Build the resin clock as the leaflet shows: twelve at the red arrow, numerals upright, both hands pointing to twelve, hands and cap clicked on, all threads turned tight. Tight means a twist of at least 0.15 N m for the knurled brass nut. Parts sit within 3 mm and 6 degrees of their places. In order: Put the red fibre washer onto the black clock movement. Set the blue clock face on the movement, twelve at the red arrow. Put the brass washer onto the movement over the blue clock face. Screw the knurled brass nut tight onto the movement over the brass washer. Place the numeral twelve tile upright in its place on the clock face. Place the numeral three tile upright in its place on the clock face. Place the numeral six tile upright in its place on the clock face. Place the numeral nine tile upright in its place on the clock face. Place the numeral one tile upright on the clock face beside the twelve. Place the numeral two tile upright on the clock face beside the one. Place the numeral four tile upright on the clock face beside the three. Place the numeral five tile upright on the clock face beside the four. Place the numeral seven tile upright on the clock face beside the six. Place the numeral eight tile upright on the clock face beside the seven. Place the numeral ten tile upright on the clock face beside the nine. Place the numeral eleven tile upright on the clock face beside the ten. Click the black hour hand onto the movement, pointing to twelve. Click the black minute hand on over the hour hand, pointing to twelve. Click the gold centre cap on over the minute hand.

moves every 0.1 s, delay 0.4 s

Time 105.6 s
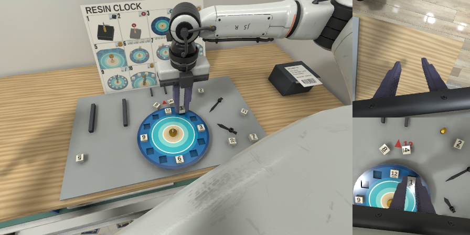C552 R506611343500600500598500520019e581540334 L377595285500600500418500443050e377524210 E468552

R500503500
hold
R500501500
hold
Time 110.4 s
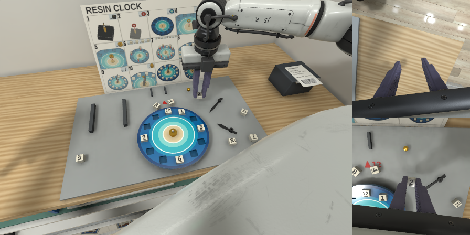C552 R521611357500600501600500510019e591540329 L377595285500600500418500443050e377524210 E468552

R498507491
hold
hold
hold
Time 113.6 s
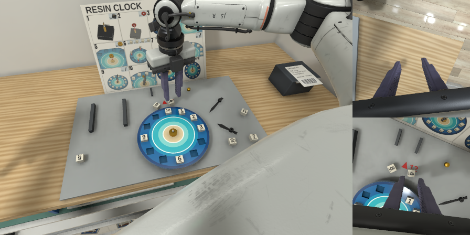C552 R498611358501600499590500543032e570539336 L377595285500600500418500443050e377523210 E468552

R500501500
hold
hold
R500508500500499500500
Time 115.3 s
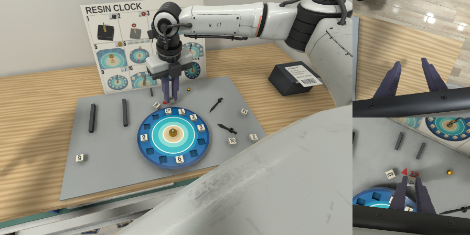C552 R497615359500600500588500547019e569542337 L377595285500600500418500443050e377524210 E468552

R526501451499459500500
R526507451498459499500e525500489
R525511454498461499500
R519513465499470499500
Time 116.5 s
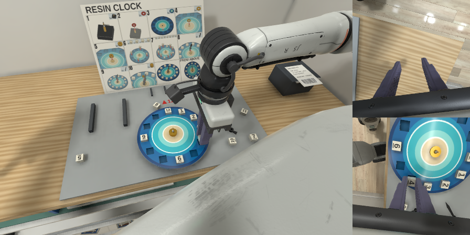C552 R520611315500600500480500598019e594540327 L377595285500600500418500443050e377523210 E468552

R499507501
R500506500
R500504500
R500505500
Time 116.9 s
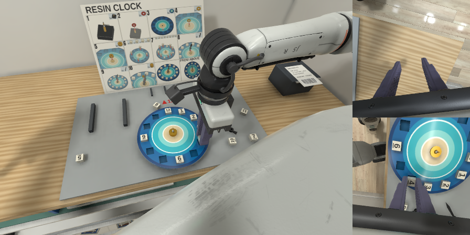C552 R520612315500600500480500598019e594540327 L377595285500600500418500443050e377523210 E468552

hold
hold
R500502500
R500498500
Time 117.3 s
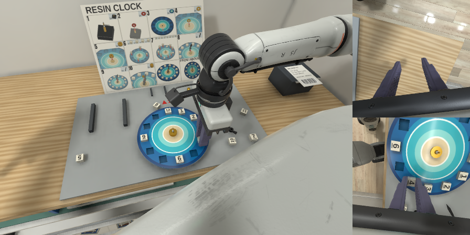C552 R520613316500600500480500598019e594541328 L377595285500600501418500443050e377524210 E468552

R500495500
R500494500
R500495500
hold
R500499500
hold
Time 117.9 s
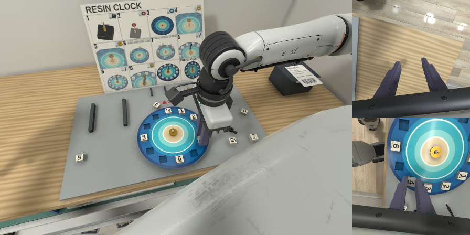C552 R520612315500600500480500598019e594541327 L377595285500600500418500443050e377523210 E468552

hold
R500503500
R500506500
R500507500
R500506500
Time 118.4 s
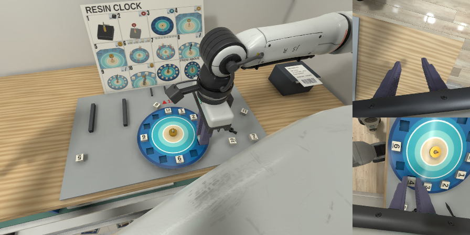C552 R520611315500600500480500598019e594540327 L377595285500600500418500443050e377523210 E468552

R500504500
R500503500
hold
hold
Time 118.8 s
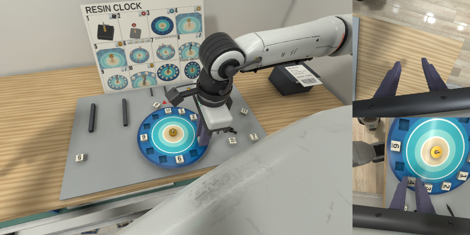C552 R520613315500600500480500598019e594541327 L377595285500600500418500443050e377523210 E468552

R500501500500499500510
R500501500500499500509
hold
hold
hold
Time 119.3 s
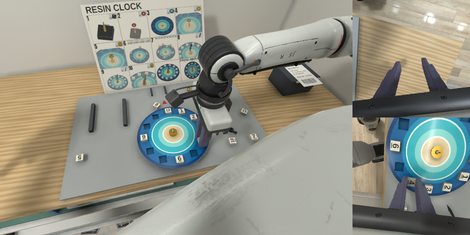C552 R520614315500600500480500598019e594542327 L377595285500600500418500443050e377523210 E468552

hold
R500497499500501500500
R497485499500502500500
R491474499500504500500
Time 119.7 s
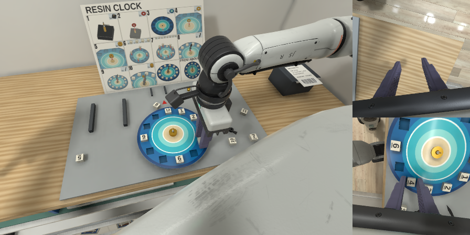C552 R520614315500600500479500598028e594542327 L377595285500600500418500443050e377523210 E468552

R472473497500513500500e468486515
R452479494500523500504e445487523
R442489493500529499500e432490521
R439498492500531500500
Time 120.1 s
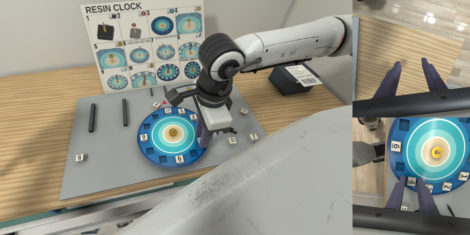C552 R519612315500600500481500598028e593541328 L377595285500600500418500443050e377523210 E468552

R439503492500531501500
R438506492500530501500
R439510492500530501500
R439512492501530501500
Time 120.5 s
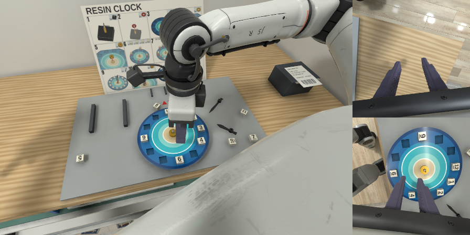C552 R498602313501600500518500598032e565535337 L377595285500600500418500443050e377523210 E468552

R439513492501530501500
R439514493500530501500
R440515494500530501500
R443515494501529501500
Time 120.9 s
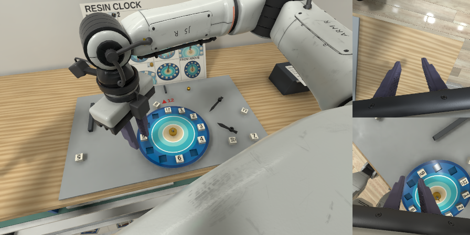C552 R474604309501600500555500583032e543535337 L377594285500600500418500443050e377523210 E468552

R454513495501523502500
R469510497501515502500
R484505500501508502500
hold
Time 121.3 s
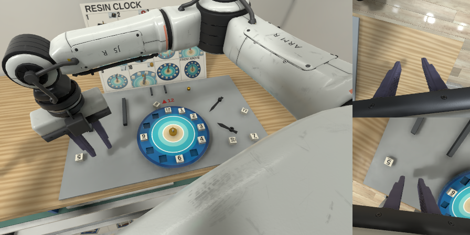C552 R444611306502600499589499545032e512540325 L377594285500600500418500443050e377523210 E468552

hold
R501500501500500500500
hold
hold
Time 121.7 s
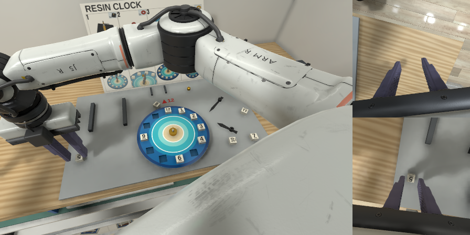C552 R432614304501600500596499526032e505541320 L377594285500600500418500443050e377523210 E468552

R500509500
R499516501500499500481
R499513500
R500505500
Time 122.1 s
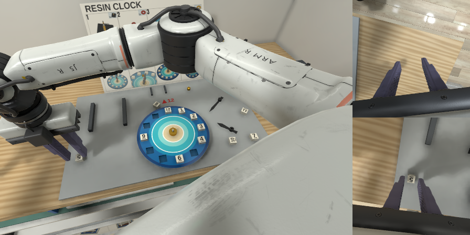C552 R432614304500600500597500526032e506541320 L377594285500600500418500443050e377523210 E468552

hold
hold
hold
hold
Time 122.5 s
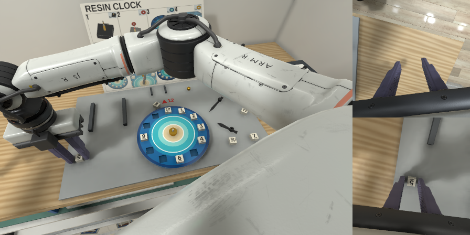C552 R432619304500600500596500527032e505544320 L377594285500600500418500443050e377523210 E468552

hold
R506491501500493500490
R515483501500484500500
R529483500500469500500
R542487500500455500500
R548488501499449499500
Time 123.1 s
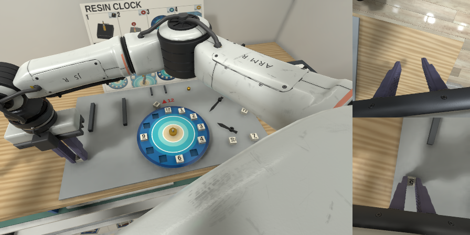C552 R432619304500600500596500527019e505544320 L377594285500600500418500443050e377523210 E468552

R549490502499448498500
R548492501500448499500
R548492501500448499500
R548492501499448499500
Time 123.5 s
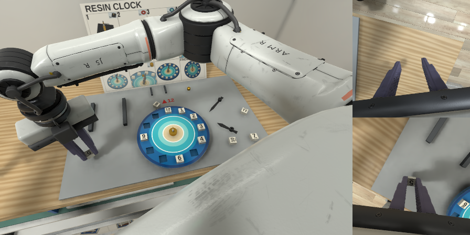C552 R444612305499600501574500567019e516540328 L377594285500600501418500443050e377523210 E468552

R548493501499448499500
R548495501500448499500
R548496501500447498500
R548497501500447498500
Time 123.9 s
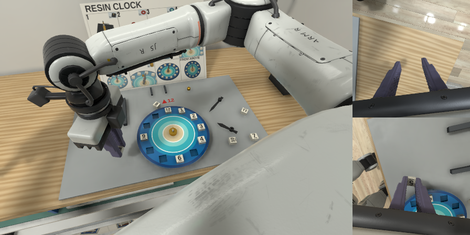C552 R468607305499600501494499600019e540537337 L377594285500600501418500443050e377523210 E468552

R548499501500448499500e548497496
R549503501500448499500
R546506501500451499500
R534511501499463499500
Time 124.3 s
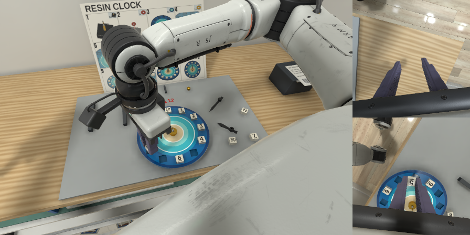C552 R487605306499600500431499572019e555537338 L377594285500600501418500443050e377523210 E468552

R521515500500476499500
R510510500500488499500
hold
hold
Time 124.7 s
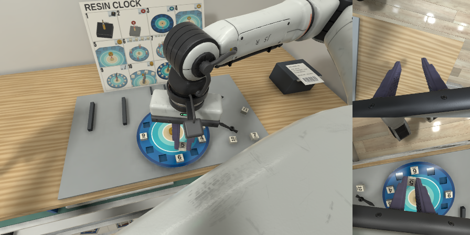C552 R508605306499600501400499502019e578537335 L377593285500600500418500443050e377523210 E468552

hold
R500504501
R500507501
R500507500
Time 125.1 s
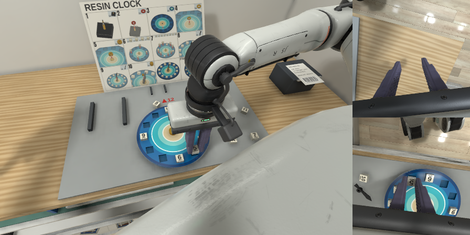C552 R514609306500600500402500480019e584539332 L377593285500600500418500443050e377523210 E468552

R500505500
R500504500
R500503500
R500502500
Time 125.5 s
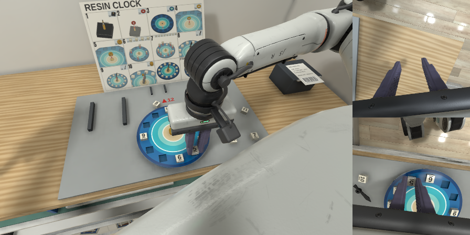C552 R514611306500600500402500480019e584540332 L377593285500600500418500443050e377523210 E468552

hold
hold
R500501500500500500510
R500501500500500500509
hold
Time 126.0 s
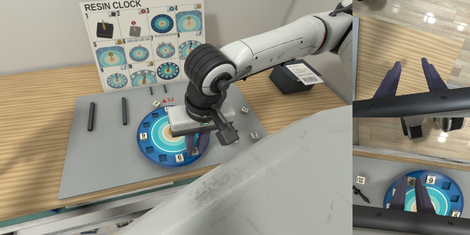C552 R514613306500600500402500480019e584541332 L377593285500600501418500443050e377523210 E468552

hold
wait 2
R501493501
R504480502
R514468506500500500540e519484491
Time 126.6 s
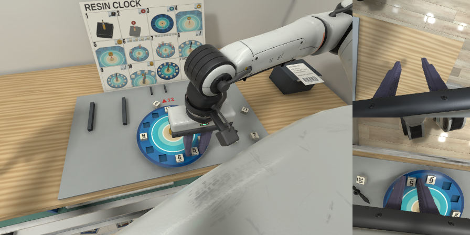C552 R514613306500600500402500480028e584541332 L377593285500600500418500443050e377523210 E468552

R528460512500500500540e535483481
R538459517500500500540e546488472
R543462519500500499540e547492467
R539468517500500499530e538497469
